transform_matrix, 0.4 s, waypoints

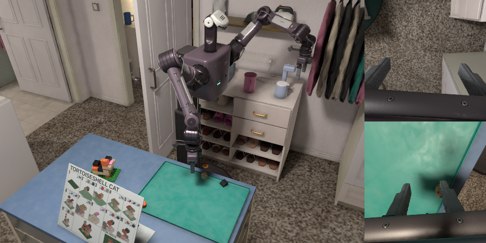R 245 -493 951, 0 0 -100, -51 86 0, 46. L 491 322 1198, 0 0 -100, 0 100 0, 110. Base. Camera 883 -1458 2036, -48 67 -57, 82 57 -3
right matrix: -0.860 -0.510 0.005 0.245 -0.510 0.860 -0.002 -0.493 -0.003 -0.004 -1.000 0.951; gripper: 0.046
left matrix: -1.000 0.001 0.000 0.491 0.001 1.000 -0.002 0.322 0.000 -0.002 -1.000 1.198; gripper: 0.110
base: 0.000 0.000 0.000

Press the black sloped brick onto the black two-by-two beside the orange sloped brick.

right matrix: -0.803 -0.597 0.000 0.272 -0.597 0.803 0.003 -0.479 -0.002 0.002 -1.000 0.944
